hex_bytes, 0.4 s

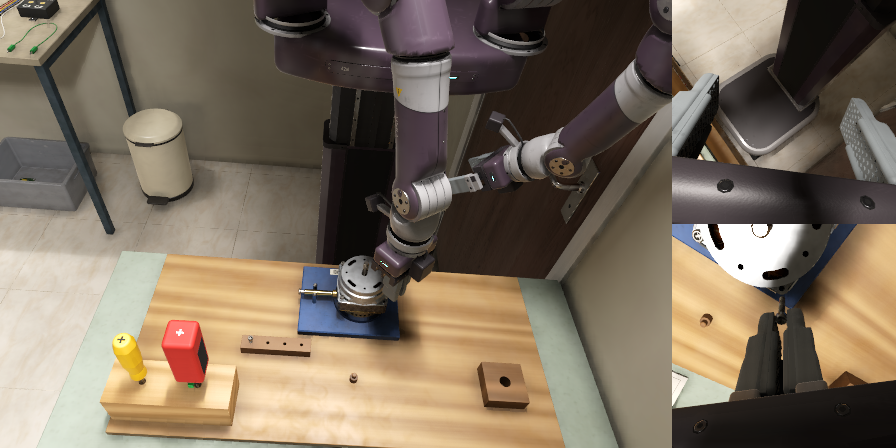R 146 657 461, 0 100 -1, 73 1 68, 8. L 291 601 699, -49 71 51, 72 -1 70, 94. Base. Camera 800, 5 73 68, 100 -7 0

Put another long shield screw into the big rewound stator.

8008177FD8027FB7ECFFF800800800800800800000800800800
